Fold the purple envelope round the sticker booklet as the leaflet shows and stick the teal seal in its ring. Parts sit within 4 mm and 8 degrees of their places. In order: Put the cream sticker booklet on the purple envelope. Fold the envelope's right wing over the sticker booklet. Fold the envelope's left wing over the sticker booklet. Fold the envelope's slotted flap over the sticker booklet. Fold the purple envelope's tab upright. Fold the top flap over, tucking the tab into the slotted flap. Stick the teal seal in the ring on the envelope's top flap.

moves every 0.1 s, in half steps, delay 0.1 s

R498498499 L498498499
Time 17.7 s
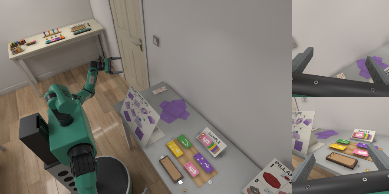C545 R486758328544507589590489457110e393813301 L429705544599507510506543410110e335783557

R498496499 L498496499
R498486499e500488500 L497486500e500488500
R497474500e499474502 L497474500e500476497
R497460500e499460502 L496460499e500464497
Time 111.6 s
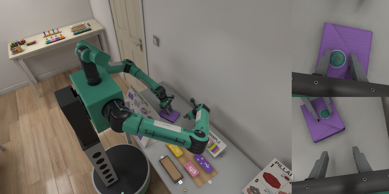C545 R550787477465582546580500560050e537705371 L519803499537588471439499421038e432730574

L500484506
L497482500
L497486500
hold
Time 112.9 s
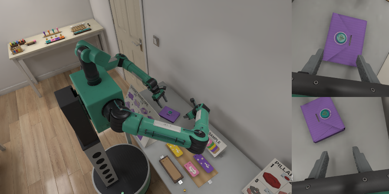C545 R549787477465582546580500560050e537705371 L505787510544585470443500418069e414722589

L425478550496494496500
L451484534498496496500
hold
hold
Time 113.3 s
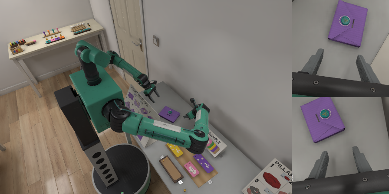C545 R549787477466582546580500560050e537705371 L491783520548582469447500415069e396719596

hold
hold
hold
hold
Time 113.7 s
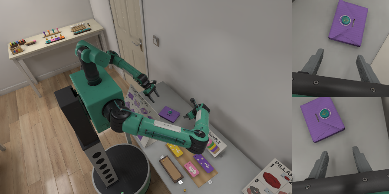C545 R550787477465582546580500560050e537705371 L491783520548582469447500416069e395719596

hold
hold
hold
hold
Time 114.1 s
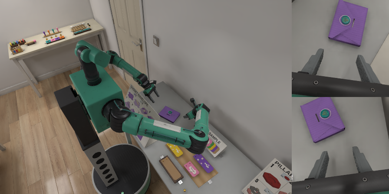C545 R549787477465582546580500560050e537705371 L491783520548582469446500416069e395719596

hold
hold
hold
hold
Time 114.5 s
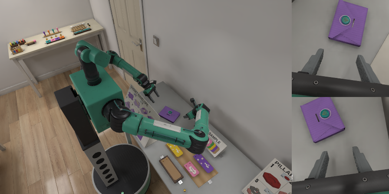C545 R549787477465582546580500560050e537705371 L491783520548582469446500416069e395719596

done
